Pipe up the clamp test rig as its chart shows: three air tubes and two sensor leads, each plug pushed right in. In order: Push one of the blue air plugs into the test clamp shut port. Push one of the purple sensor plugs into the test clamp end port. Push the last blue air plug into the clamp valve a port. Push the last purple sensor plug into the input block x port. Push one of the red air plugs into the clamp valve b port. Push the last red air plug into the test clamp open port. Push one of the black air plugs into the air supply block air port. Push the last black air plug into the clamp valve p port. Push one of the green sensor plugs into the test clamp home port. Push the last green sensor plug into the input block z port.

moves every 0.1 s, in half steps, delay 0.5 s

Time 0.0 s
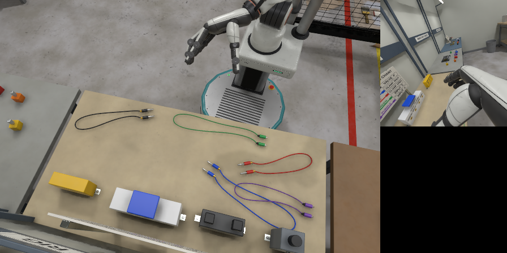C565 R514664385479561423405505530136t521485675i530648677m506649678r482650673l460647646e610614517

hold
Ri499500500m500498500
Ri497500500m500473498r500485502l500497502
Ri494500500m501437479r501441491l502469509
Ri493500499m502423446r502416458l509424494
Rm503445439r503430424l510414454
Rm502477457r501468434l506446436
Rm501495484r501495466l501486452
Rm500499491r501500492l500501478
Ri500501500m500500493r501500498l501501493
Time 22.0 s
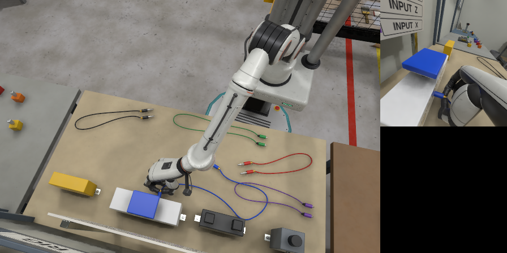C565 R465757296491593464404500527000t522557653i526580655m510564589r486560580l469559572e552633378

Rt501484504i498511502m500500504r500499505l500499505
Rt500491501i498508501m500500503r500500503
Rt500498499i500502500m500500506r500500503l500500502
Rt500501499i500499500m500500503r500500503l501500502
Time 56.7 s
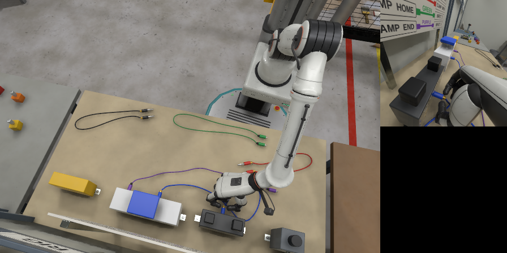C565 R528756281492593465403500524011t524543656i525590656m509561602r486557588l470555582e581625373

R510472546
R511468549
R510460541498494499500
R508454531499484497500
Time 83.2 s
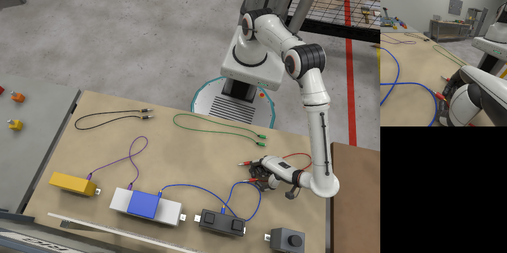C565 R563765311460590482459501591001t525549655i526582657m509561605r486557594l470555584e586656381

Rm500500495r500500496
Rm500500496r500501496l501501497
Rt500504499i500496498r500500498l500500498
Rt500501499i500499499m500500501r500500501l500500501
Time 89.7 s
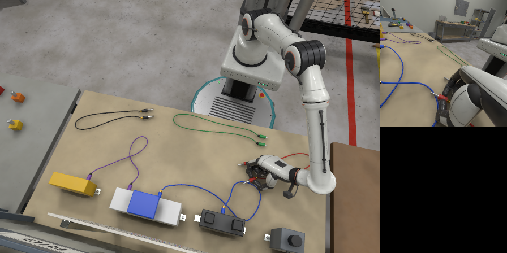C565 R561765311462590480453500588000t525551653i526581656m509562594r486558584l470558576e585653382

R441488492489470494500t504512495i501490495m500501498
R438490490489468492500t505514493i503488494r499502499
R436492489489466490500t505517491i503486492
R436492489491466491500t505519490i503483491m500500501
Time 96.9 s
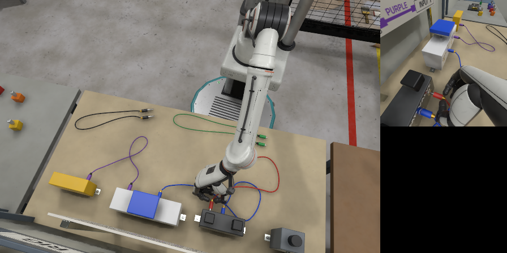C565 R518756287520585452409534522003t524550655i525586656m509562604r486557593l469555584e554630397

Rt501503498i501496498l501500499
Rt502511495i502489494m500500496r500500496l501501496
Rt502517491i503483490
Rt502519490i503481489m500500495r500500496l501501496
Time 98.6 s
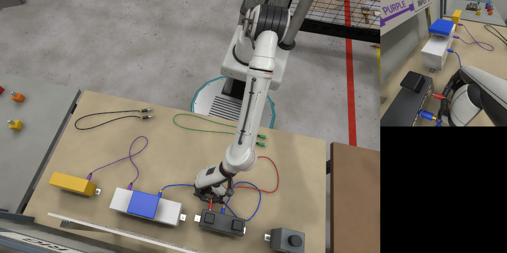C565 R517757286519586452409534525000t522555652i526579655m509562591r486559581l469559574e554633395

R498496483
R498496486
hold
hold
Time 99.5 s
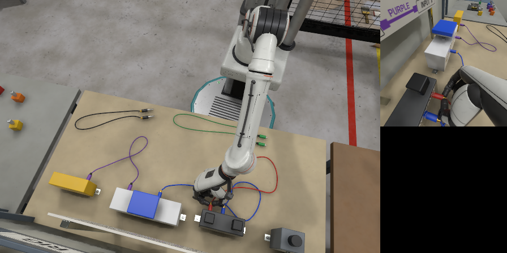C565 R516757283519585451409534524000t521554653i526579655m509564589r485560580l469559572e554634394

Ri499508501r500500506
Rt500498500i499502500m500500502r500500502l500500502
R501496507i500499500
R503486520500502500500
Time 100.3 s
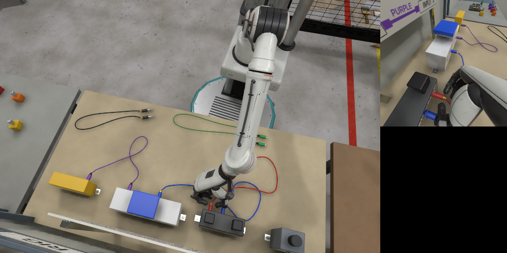C565 R517756283520585452409534522015t524541655i524593657m509562604r486557594l470555584e554633395

R544486563503520508500
R556494565506526510500
R564498567507532513500
R569500567509534514500
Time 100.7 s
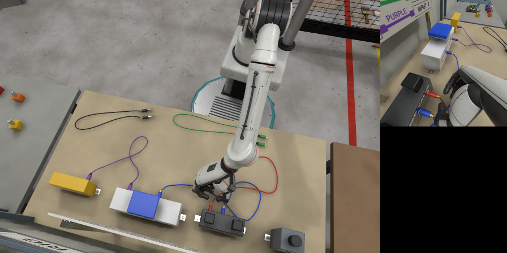C565 R518752290518585451409533524014t524542654i525592657m509562605r486557594l469555585e555627400

R571502567509534514500
R571502567510534512500
R571502567510536512500
R569502566511536510500
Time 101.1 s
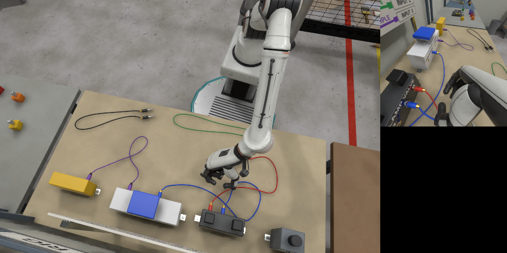C565 R526749303507587451411528537014t524542654i525592657m509562605r486557594l469555585e562621407

R566504564513534509500
R562510559513532509500
R551518549511530508500
R527532530509524505500
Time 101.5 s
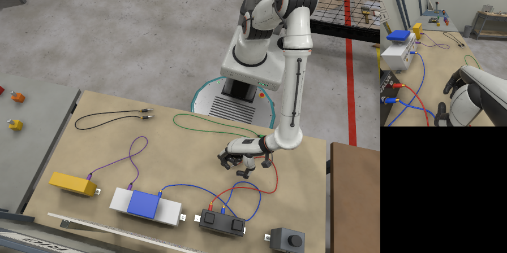C565 R540749317486589457421517559014t524542654i525592657m509562605r486557594l469555585e572620407

R503536511506514501500
R495524502504506500500
R497508501
hold
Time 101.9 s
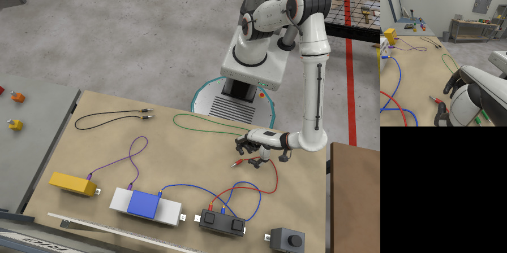C565 R554749331469590469438505578013t524542654i525592657m509562605r486557594l469555585e581624404

hold
R487504495
R472512488498498499500
R466520482
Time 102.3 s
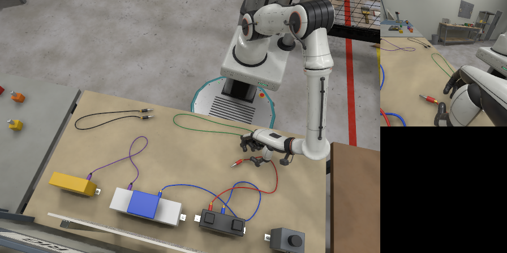C565 R557756335463590478448499585013t524542654i525592657m509562605r486557594l469555585e583630398

R468522483498498499500
R478522491
R488522498
R494518499
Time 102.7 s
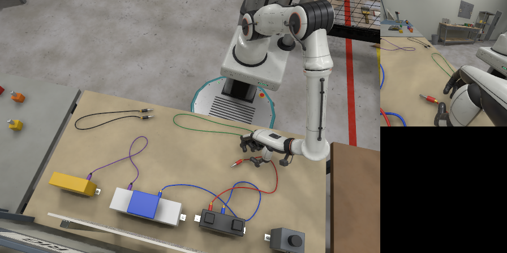C565 R556756335463590478448499585014t524542654i525592657m509562605r486557594l469555585e583631397

R496516500
R497508501
hold
Rt500504501i500496501
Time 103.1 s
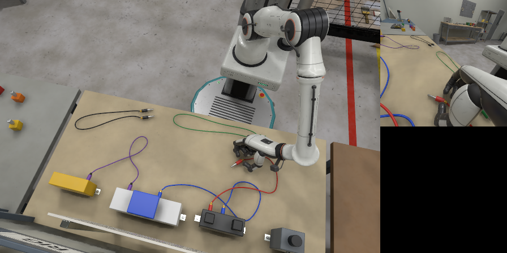C565 R549762331464590477447500585013t524542654i525592657m509562605r486557594l469555585e580634394

hold
Ri500496501
Rt499502500i500496501
Rt499502500i500496501
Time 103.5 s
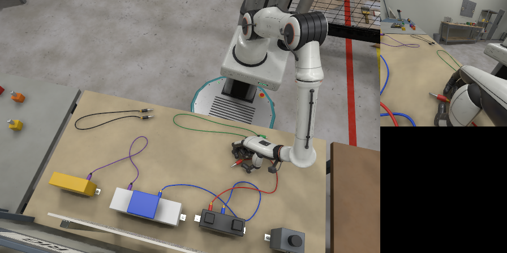C565 R549765331464590477446500584013t525542654i525591656m509562605r486557594l469555585e580636392

Rt499502500i500496500
Rt499503501i500496501
Ri500496501
Rt499503501i500496501
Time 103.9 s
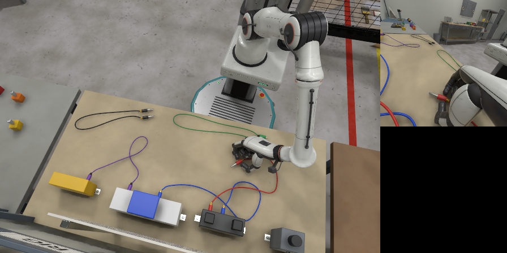C565 R549765330464590476446501584007t525546654i525587656m509562605r486557594l469555585e580636392

Rt499499500i500499500
Rt500502499i501498499m500500499r500500499l501500499
Rt500504498i501496498m500500496r500500496l501501496
Rt500506498i501495498m500500495
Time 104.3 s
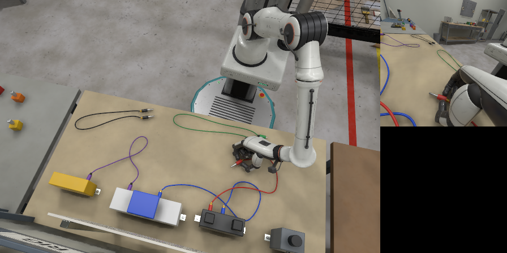C565 R549765330464590476446501584002t525548654i526582656m509562605r486557594l469555585e580636392

Rm500500495r500500496l501501496
Rt500506498i501494498m500500496r500500496l501501496
Rm500500496r500501496
Rm500500496r500501496l500501497
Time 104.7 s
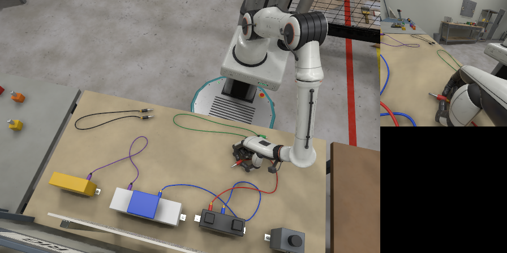C565 R549765330464590476446501584001t525549654i526581656m509562604r486557593l470555584e580636392

Rm500500496r500501496l500501497
Rm500500496r500501496l500501497
R499492502t500512496i501489495m500501497
R498474504500498500500t502520491i503482490r499502498
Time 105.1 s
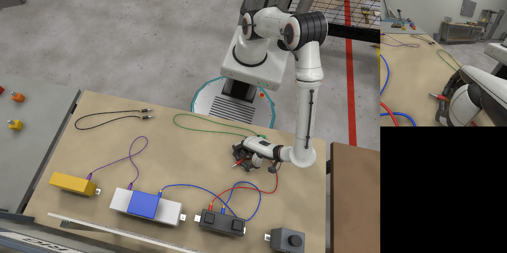C565 R549765330464590476446501584000t525550654i527580656m509562598r486557587l470557578e580636392

R495456502500494500500t503521490i504480488m500502498r499502498l500501499
R487446500502492501500t503518492i504482490m500501497l500501498
R465454493503488504500t502515493i503484492r500502498
R438470481503482504500t503518491i504483490
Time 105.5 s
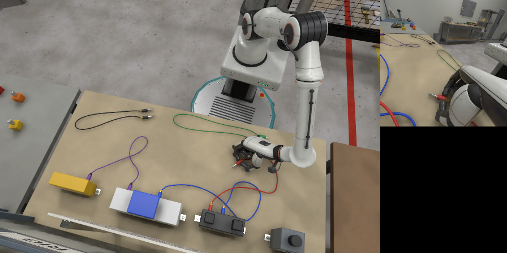C565 R549765330464590477446500584000t525550654i527580656m509562593r486558583l470558575e580636392

R415484476504476505500t503520490i504480488
R406490473503474506500t503523488i505478486
R402494471503472508500t503524488i505477486
R400496470503470508500t503524487
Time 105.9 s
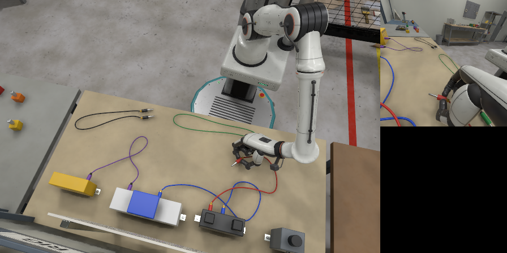C565 R547756330465590475442500582000t525551654i526579656m509564590r485560581l469559573e579631396

R401494473503470508500
R401492473502472510500
R401492473502472510500
R399494470502470510500
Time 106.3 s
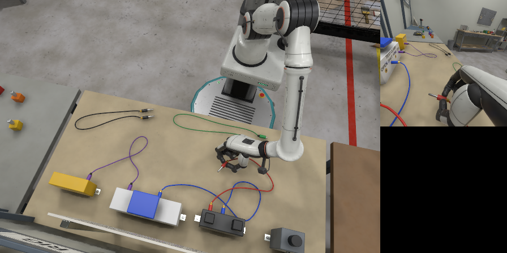C565 R528753324467590472428495569000t525551654i526579656m509564589r486561580l469559572e573628398

R403498470500472509500
R411502467498474508500
R431508468499478506500
R457516471499486506500
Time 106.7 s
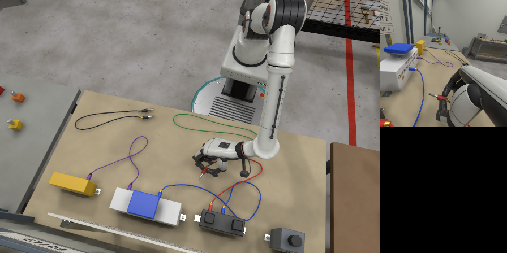C565 R507752317470590468415490551000t525552654i526579656m509564589r486561580l469559572e564627399

R480514478497492505500
R494508490
hold
Rt503520490i504481488m500501499r500501499
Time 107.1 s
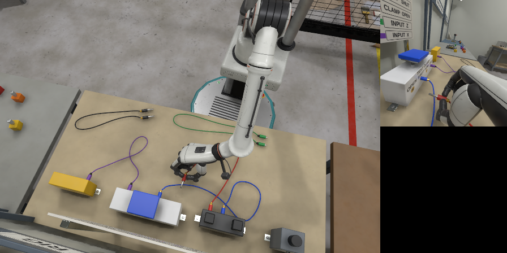C565 R487752310473589463407485533000t525552654i526579656m509564589r486561580l469559572e554629399

Rt503516492i503485491m500501498r499501497l500501498
R500500496t502511495i502488494m500501498
R498502486497496501500t502510495i502489494m500500499r500500499l500501499
R495502475496494503500m500500501l501500501
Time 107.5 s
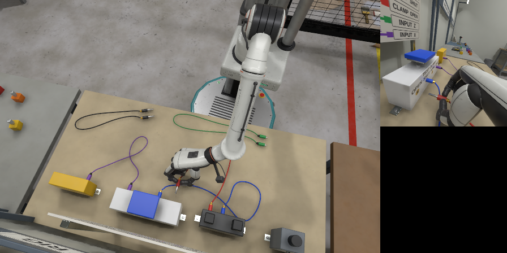C565 R482755306473588461405483527000t525552654i526579656m509564589r486561580l469559572e551632396

R493502467497496501500t502512494i503488493r500500501
R494500468497498501500t502511495i502489494l501499501
R494498477
R496496482
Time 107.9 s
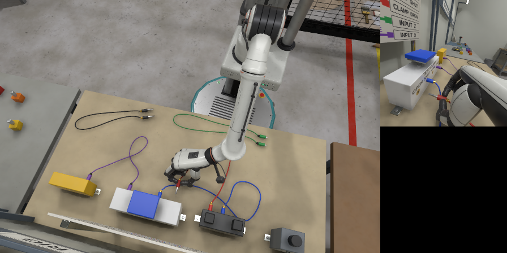C565 R483755305473588461405483527000t525551654i526579657m509565587r485562578l468560570e551632396

R496498487
R497498492m500499501
hold
R500496500
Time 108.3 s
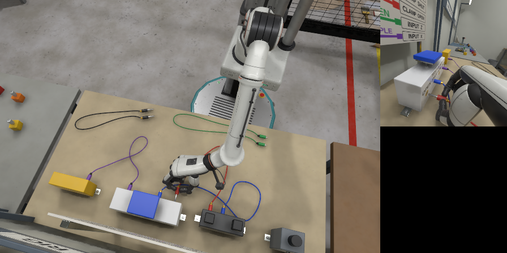C565 R481756298473587458405483525000t525551654i526579657m509565588r486562579l469560571e550636393

hold
hold
hold
R498498495
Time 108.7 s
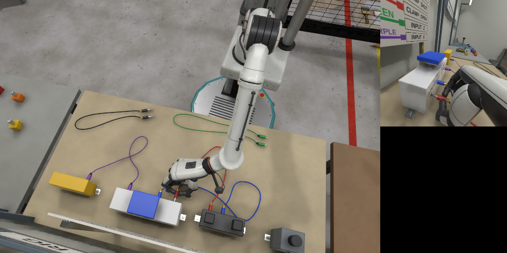C565 R480756295473587458405482525000t525551654i526579657m509564589r486562579l469560572e550638392

R497498489
R497498485t502512495i503488493
R498498483t502510496i502490495
R498500490t501503499i501496499
R502498501500498500500t500499500i499500500
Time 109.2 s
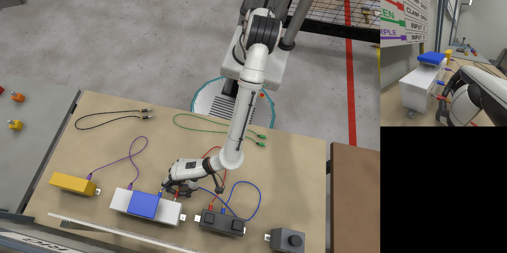C565 R480756294473587458405482525000t525551654i526579657m509564589r486562579l469560572e550638392

R503502508t500498500i499501500
R503504515t500498500i499502500
R505506521501498498500t500498500i500502500
R503504520t500494500i499507499m500499502r500499502l500499502
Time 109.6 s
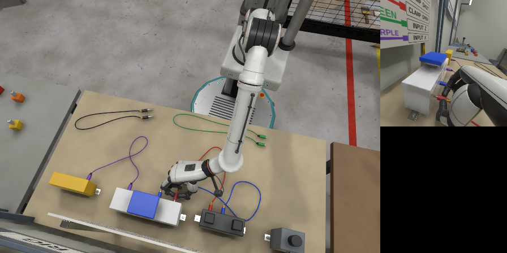C565 R480756292473587458405483525000t524551654i526580656m509564589r486562579l469560572e549640390

R502502513t500495500i499507499m500499508l501496504
Rt500498500m500497510r500497508l500499506
Ri500501500m500498510r500498505l502497505
Rt500506500i500497500m500500509r500497511l501499509
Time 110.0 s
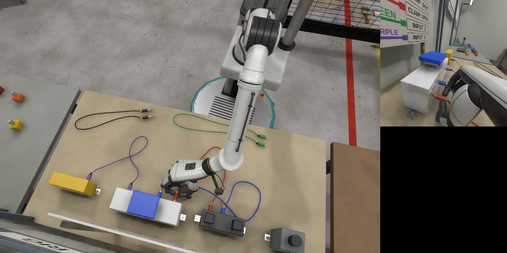C565 R480756294474587458405483524003t525548654i525582657m509564589r486562579l469560572e549639391

Rt500507500i501495500
Rt500505500i501495500
Ri501495500
Rt500501500i500495500
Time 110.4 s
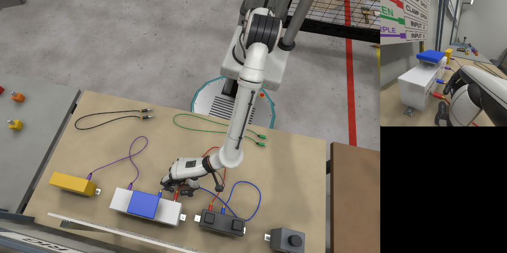C565 R481757296474587458404483524010t525544654i525590656m509561598r486559584l468557577e549637392

Rt500501500i500495500
Rt499503500i500495500
Ri500499500
Rt500504500i500500499
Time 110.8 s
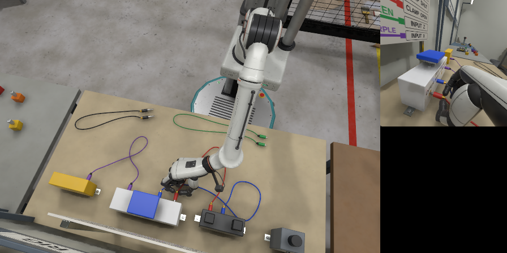C565 R481757296474587458404483524001t525550654i526585657m509562605r486557593l469556584e549637392

Rt501503498i501494497
R499498502t502512493i503485492m500500497r500501497l501500497
Rt503520489i505477487m500499495r500500496l501501496
Rt503522488i505477486r500500496
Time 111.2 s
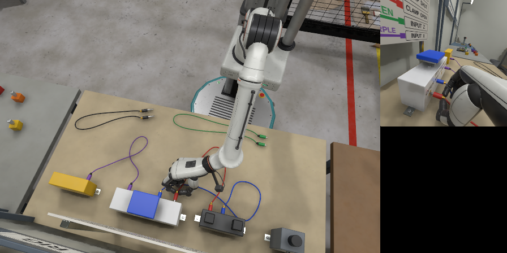C565 R481757296474587458404483524000t524552655i526581657m509562605r486557593l469556584e549637392

R499498493t503522488m500500495r500500496l501501496
R498498483m500500495r500500496
R497496476r500501496l501501497
R495494470m500500496r500501496l500501497
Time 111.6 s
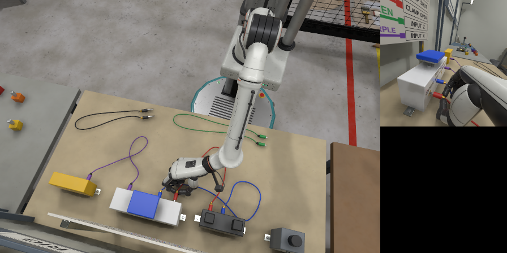C565 R481757296474587458404483524000t525554653i526579656m509562603r486557592l470556583e549637392

R494494468m500500496r500501496l500501497
R495496470
Rm500501496r499501497l500501497
R497494476
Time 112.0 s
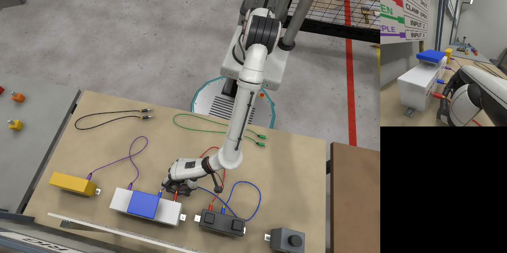C565 R480757295474587458404483524000t524555653i526578655m509561597r486557587l470557578e549638391

hold
Rm500502499r500502499
R498492478502496501500t504521490
R501492489t503513494i503486492m500500503r500500502l501499502
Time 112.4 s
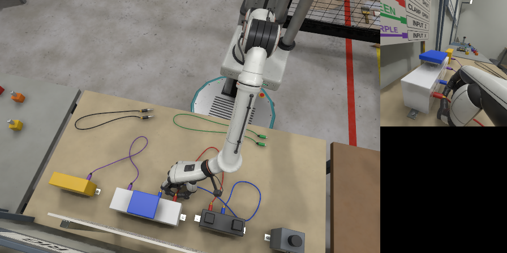C565 R480757293474587458405483525000t524555652i526578655m509561592r486558582l470558575e549641390

R504494502t502499499i500501498m500499506r500498506l502497504
R504494502t501488502i499512501m500496511r500498511l501497510
Rt500487502i498513501m499499513
Rt499488503i498512502m500497506r500500506
R500498504t500496501i499504501m499501505r500500503l500500503
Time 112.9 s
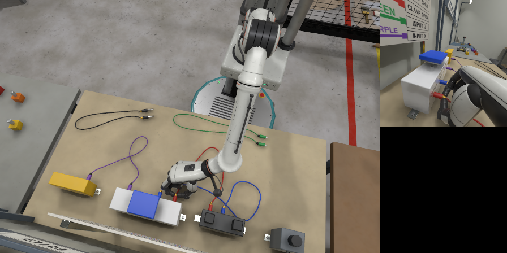C565 R480757293473587458405483525000t523555652i526578655m509564589r486560580l469559573e549641390

Rm500501502
R499496506i500498500
R502488517r500500501
R506478532
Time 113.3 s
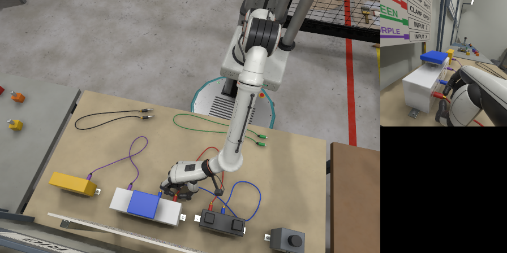C565 R480757292474587458404483523007t525546654i525588656m509560601r486557590l470556582e549639390

R509472543
R510468546
R506462544499494497500
R499456540501486494500
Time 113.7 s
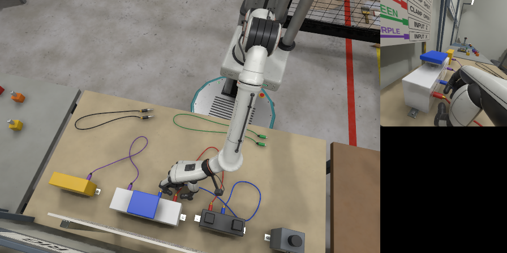C565 R480757293474587458404483523014t525542655i524592657m509561605r486557593l470556585e549639391

R487460534501476489500
R476470528502470488500
R468476535501468485500
R463476544501466485500
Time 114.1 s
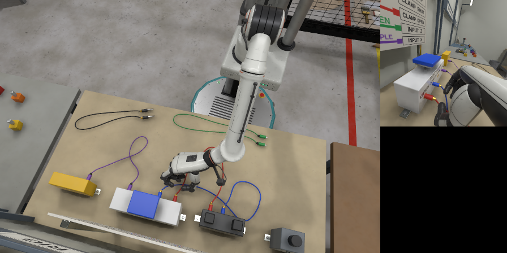C565 R482751301474587458404483523013t525542655i524592657m509561605r486557594l470556585e551631397

R457478556501466485500
R452482561499468484500
R461486549498478487500
R473492535498486495500
